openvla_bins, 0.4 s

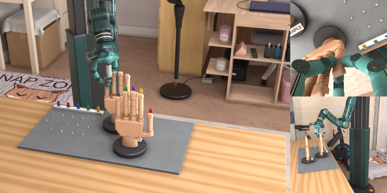R -144 -54 1650, 0 88 47, -31 -45 84, 10, tips 0 -12 151, 12 7 150, -13 7 151. Base. Camera 1792, 1 -88 -48

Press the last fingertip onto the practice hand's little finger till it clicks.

127 122 123 128 128 128 0 128 116 136 142 133 139 114 137 140 128 128 128
